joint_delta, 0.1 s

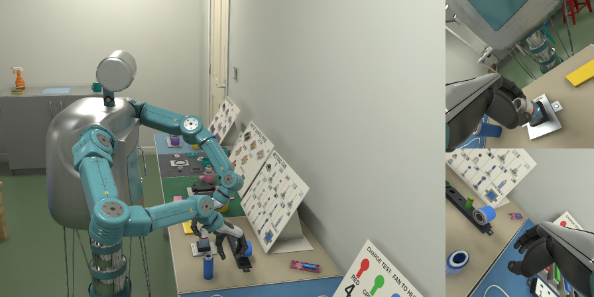R joints 48 66 -59 112 49 -52 34, 482 -301 133, 0 0 -100, 97 26 0, 28, tips 16 25 124, 24 68 125, 6 68 125. L joints 89 -14 -131 47 -26 71 62, 389 -69 82, 0 0 -100, 92 39 0, 26, tips 15 -26 124, 24 -67 125, 6 -67 125. Torso joints 362. Base. Camera 440 -1494 920, 1 94 -34, 100 0 2

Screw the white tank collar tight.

R500500500500500500500501t500499500i500500500m500500500 L495513524513474492523501t500501500i500499500m500499500
